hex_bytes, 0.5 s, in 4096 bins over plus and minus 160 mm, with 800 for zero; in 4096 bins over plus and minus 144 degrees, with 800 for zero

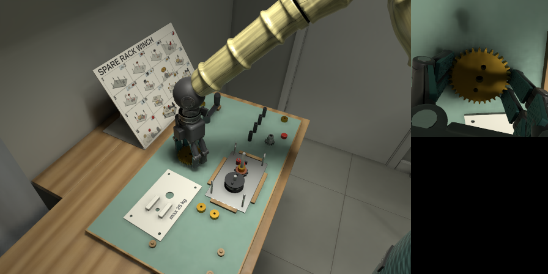R -34 660 618, 0 100 0, 63 0 -78, 81. Camera 701, 1 69 72, 100 -2 0

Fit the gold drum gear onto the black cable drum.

88FB5447C8017FE77A5B7
